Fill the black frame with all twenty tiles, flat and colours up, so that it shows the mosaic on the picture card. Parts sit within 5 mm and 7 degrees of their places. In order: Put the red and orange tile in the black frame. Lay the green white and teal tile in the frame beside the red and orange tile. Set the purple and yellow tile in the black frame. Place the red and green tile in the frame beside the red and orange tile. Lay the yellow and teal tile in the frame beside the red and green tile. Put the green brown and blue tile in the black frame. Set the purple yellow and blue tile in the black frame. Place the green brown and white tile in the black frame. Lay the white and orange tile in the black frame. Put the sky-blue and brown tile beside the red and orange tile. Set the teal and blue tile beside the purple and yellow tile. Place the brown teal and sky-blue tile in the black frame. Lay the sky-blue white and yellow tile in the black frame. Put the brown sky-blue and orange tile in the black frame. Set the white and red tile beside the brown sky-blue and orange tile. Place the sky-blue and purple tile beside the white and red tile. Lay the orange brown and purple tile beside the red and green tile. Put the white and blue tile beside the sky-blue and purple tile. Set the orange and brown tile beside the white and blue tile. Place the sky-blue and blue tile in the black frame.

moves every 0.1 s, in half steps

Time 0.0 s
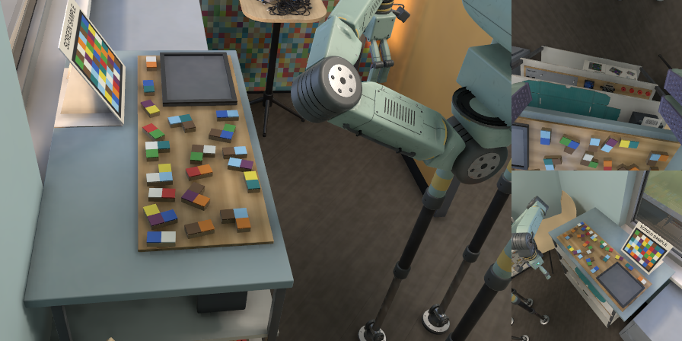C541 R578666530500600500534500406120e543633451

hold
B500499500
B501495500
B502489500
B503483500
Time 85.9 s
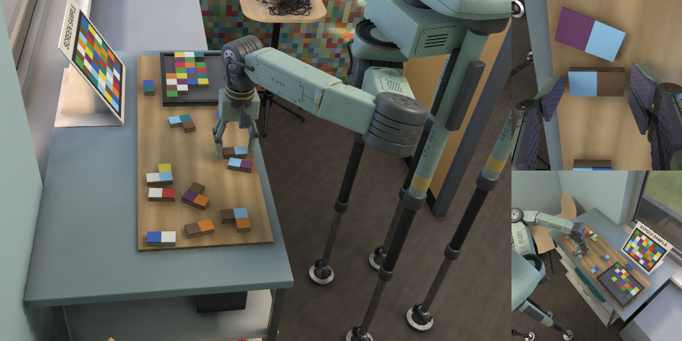C541 R508711505500600500402500482066e575644445

hold
R500502500500500500500
hold
hold
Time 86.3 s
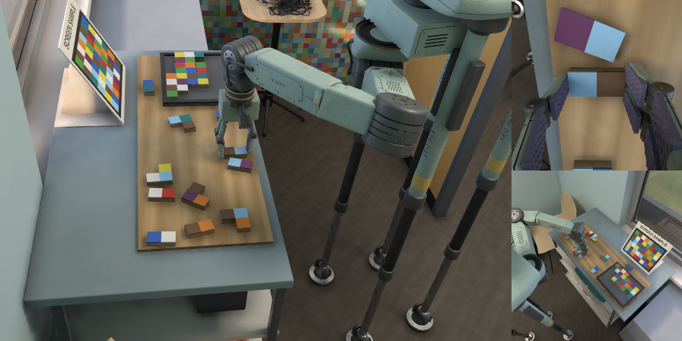C541 R508712505500600500402500482056e575644445

hold
R500498500
R500480500500500500490
R499460503
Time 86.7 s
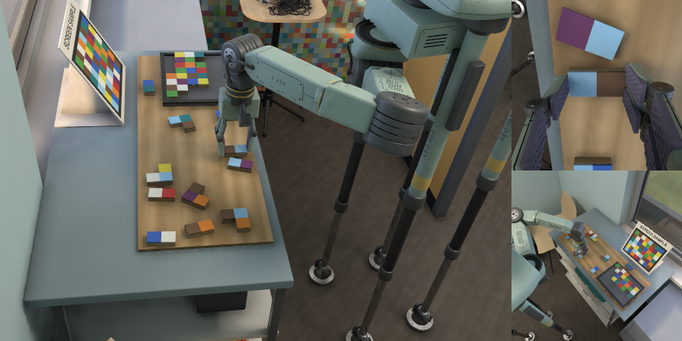C541 R508709505500600500402500482055e575643445

R490452515500508500500
R480460533500518500500
R463472562500536500500
R449484589500550500500e388496531
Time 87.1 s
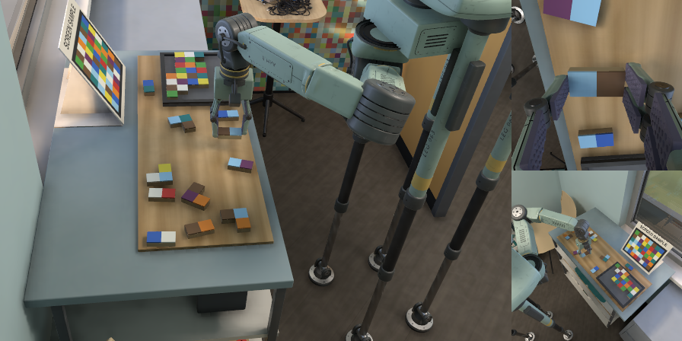C541 R502702514500600500400500499055e568639447

R439492607500560500500e365504544
R435498612500560500500e365506556
R434500615501564502500e368510568
R436500614501562502500e380512575
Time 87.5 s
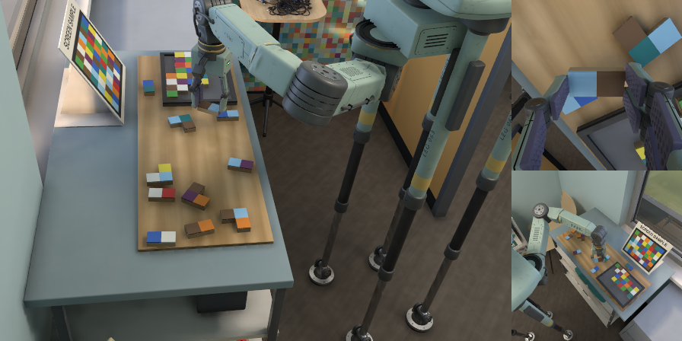C541 R490701537501600500409501542055e540640459

R434500615501564502500
R432500616501564502500
R434502615501564502500
R434502615501564502500
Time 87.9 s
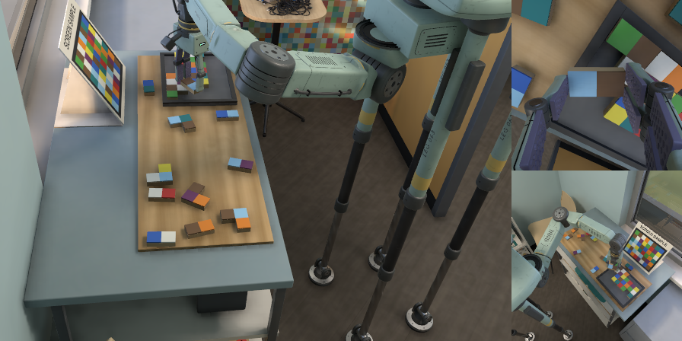C541 R478701558501600500433501574055e518643478

R433502613501564502500
R433502610501562502500
R442508598501554502500
R452512583503546501500
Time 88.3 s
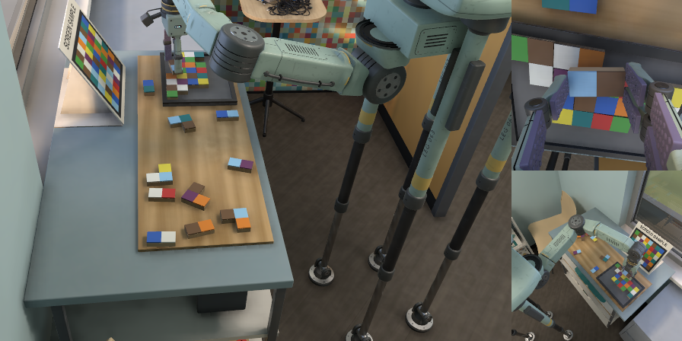C541 R464702583501600499473501596055e504646500

R465514554502532503500
R478514530501518502500
R490510511501508502500
hold
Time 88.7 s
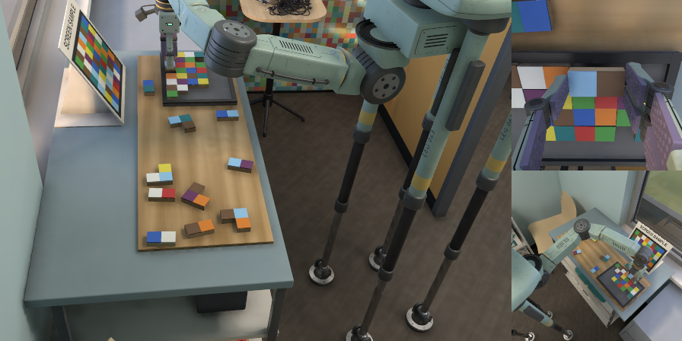C541 R460704589501600500486500599055e501649509

R499500498
hold
hold
R499504498
R497506499
